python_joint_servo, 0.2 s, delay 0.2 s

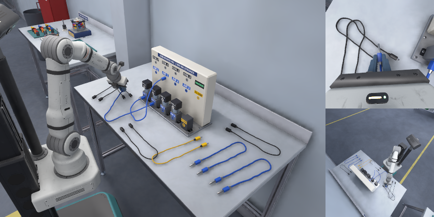R joints -39 9 122 4 19 -6, 454 329 44, 37 33 -87, 67 -75 0, 13. Torso joints 372. Base. Camera 84 -912 811, 37 72 -58, 89 -46 0
arm.servo_j([-0.686, 0.155, 2.131, 0.068, 0.337, -0.100])
arm.gripper.move(0.013)
torso.move(0.372)
base.move(0.000, 0.000, 0.000)

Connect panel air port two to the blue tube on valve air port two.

arm.servo_j([-0.628, 0.071, 2.011, -0.126, 0.541, 0.212])
arm.gripper.move(0.000)
